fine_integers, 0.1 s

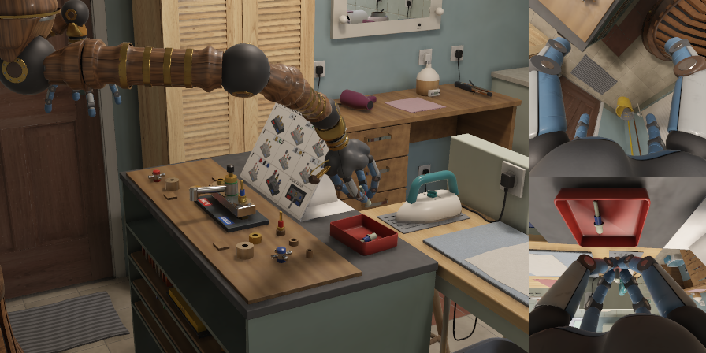R 928 -237 129, 48 4 -87, 56 76 34, 9, tips 0 -14 178, 13 0 179, 0 14 178, -15 0 179. L 343 486 283, 0 0 -100, 0 -100 0, 195, tips 0 110 179, 110 0 179, 0 -110 179, -110 0 179. Base. Camera -133 -1830 884, 40 85 -35, 90 -43 -1
92834,-23729,12942,9179,25028,2905,879,0,-1396,17825,1316,1,17890,20,1444,17840,-1507,-23,17853,34272,48607,28291,31400,8,-33,19540,0,10975,17883,10983,0,17879,-2,-10981,17880,-10981,0,17880,0,0,0

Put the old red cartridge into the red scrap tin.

92905,-23819,11051,9176,24908,2964,0,0,-157,17109,-606,10,16676,33,-367,16726,426,-5,16725,34259,48656,28283,31388,8,-44,19540,0,10974,17883,10983,0,17879,-2,-10981,17880,-10981,0,17880,2,11,-3
